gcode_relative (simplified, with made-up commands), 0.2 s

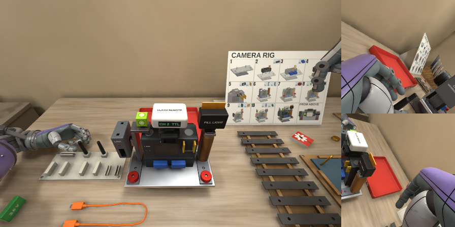R 388 -272 320, 0 0 -100, 76 64 0, 22, tips 15 21 124, 15 72 125, 6 43 74, -10 40 66. L 481 294 68, -49 -86 -11, -87 50 -1, 24, tips 14 -27 124, 24 -66 125, 6 -66 125, -10 -40 66. Base. Head 0 40. Camera 189 0 439, 77 0 -64, 0 -100 0

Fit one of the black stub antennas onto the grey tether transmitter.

T1 G91 G1 X0.0 Y0.0 Z0.0 A0.0 B0.0 C0.0 S21.9
T2 G91 G1 X0.0 Y0.0 Z-4.7 A0.0 B0.0 C0.0 S24.0
